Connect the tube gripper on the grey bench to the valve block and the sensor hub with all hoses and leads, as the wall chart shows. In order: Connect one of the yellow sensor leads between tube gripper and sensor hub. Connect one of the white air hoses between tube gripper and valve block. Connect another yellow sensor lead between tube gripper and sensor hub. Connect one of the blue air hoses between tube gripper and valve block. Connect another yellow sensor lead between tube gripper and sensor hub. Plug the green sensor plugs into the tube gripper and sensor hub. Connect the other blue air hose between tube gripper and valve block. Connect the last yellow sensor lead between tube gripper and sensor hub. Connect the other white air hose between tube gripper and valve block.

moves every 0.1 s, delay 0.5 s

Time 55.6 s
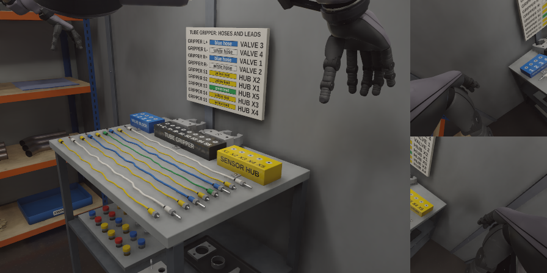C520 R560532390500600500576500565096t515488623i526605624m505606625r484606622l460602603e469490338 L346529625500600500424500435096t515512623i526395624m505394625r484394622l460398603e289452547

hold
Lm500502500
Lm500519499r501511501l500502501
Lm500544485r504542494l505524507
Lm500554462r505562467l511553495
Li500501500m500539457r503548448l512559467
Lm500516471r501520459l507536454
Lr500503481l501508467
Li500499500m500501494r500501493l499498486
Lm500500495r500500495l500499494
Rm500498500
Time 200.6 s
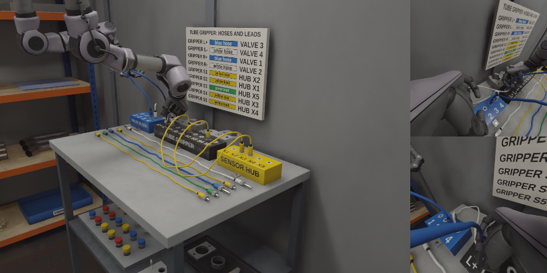C520 R459591569444581519548513587000t515538608i521549608m505545563r488543555l472540551e417519494 L419560608510578438406486468014t516474608i523433610m505456575r489460566l473462560e336520573

Rt503516491i499486488
Rt504517491i499485488
hold
Rt505517490
Ri499485487
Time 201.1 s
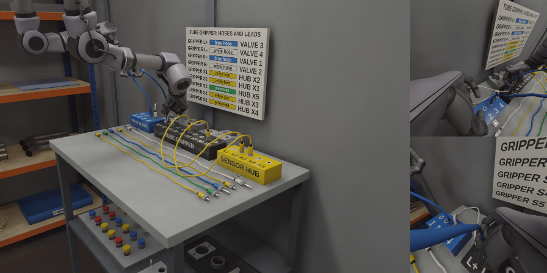C520 R460589569444581518548513587000t515541608i521547609m505545563r488543555l472540551e416519493 L419560608510578438406486468014t516474608i523433610m505456575r489460566l473462560e336520573

hold
hold
hold
hold
hold
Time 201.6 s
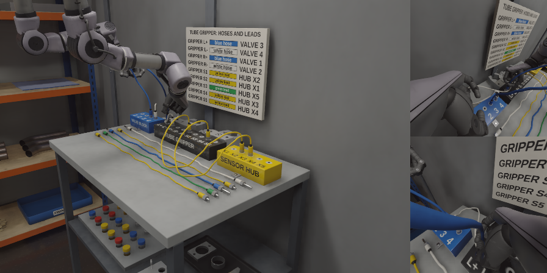C520 R460588569444581519548513587000t513542608i521547609m505545563r488543555l472540551e415519493 L419560608510578438406486468014t516474608i523433610m505456575r489460566l473462560e336520573

hold
hold
hold
hold
hold
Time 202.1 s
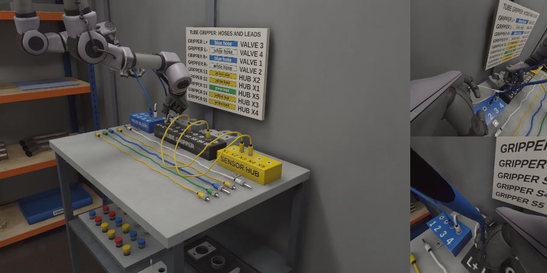C520 R460588568444581519548513587000t513542608i521546609m505545563r488543555l472540551e415519493 L419560608510578438406486468014t516474608i523433610m505456575r489460566l473462560e336520573

hold
hold
hold
hold
hold
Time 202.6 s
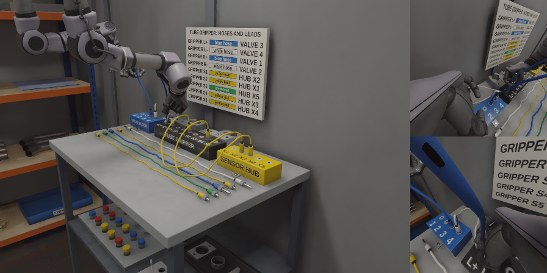C520 R460588568444581519548513587000t513542608i521546609m505545563r488543555l472540551e415519493 L419560608510578438406486468014t516474608i523433610m505456575r489460566l473462560e336520573

hold
hold
hold
hold
hold
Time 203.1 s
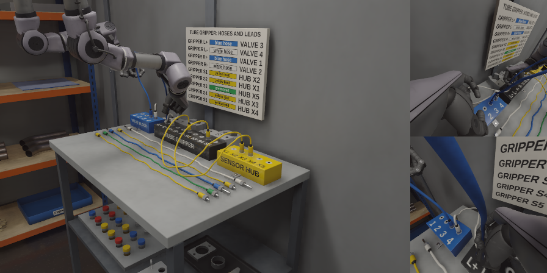C520 R460588568444581518548513587000t513542608i521546609m505545563r488543555l472540551e415519493 L419560608510578438406486468014t516474608i523433610m505456575r489460566l473462560e336520573

R501499500500500500500
hold
hold
R503500501
R501500500
Ri499487488
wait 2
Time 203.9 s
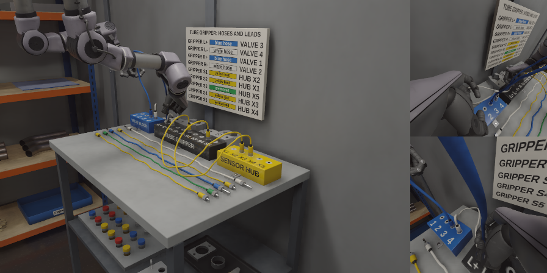C520 R459588568444581518548513587000t512543608i521546609m505545563r488543555l472540551e415519493 L420560608510578438406486468014t516474608i523433610m505456575r489460566l473462560e336520573

hold
Rt506511493i500492492m500500501r500500502l500500501
Rt504498498i500506498m500499505r500499505l500499504
Rt503485501i502519501m500499508r500497507l501498506
Rt502481503i502521502m500500506r500499505l500499505
Rt501484503i502519502m500500506r500499505l500499505
Rt501493500i501508500r500500504
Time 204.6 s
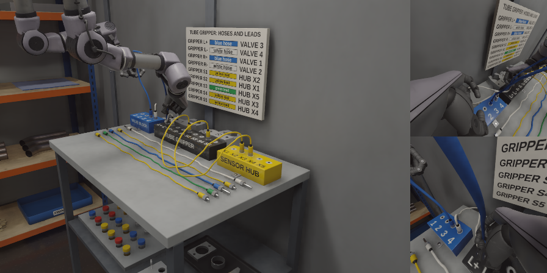C520 R459588568444581518548513587000t512543607i521545608m505545563r488543555l472540551e415519493 L420560608510578438406486468014t516474608i523433610m505456575r489460566l473462560e336520573

Ri500501500
Rr500500501
hold
Ri500499500
R502502501
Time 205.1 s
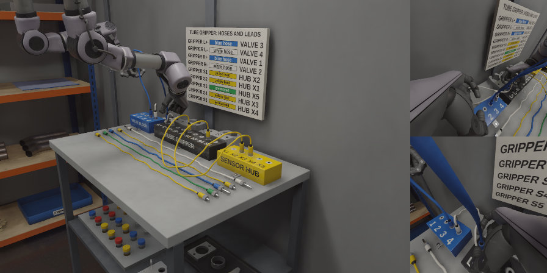C520 R460588568444581519548513587015t515526609i523568610m505544572r489541563l473538558e415519493 L420560608510578438406486468014t516474608i523433610m505456575r489460566l473462560e336520573

R504504501500500499500
R504505501
R502507500
R501507500
R500507500
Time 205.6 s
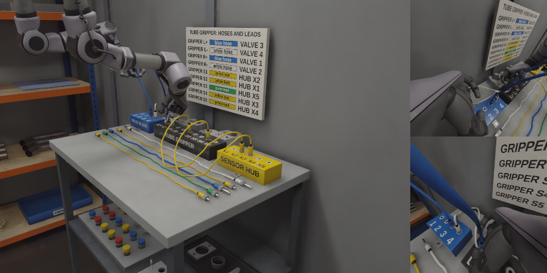C520 R459588568444581519548513587017t516524608i523569610m505544574r489540566l473538559e415519493 L420560608510578438406486468014t516474608i523433610m505456575r489460566l473462560e336520573

R500507500500501499500
R500508500
hold
R500502500
hold
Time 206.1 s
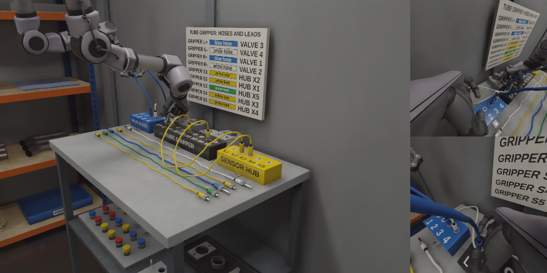C520 R461591569444581518548513587017t516524608i523568609m505544574r489540566l473538559e417519494 L420560608510578438406486468014t516474608i523433610m505456575r489460566l473462560e336520573

hold
hold
Rt500503500i500496500
Rt500504500i500495500
Rt500504500i500495500
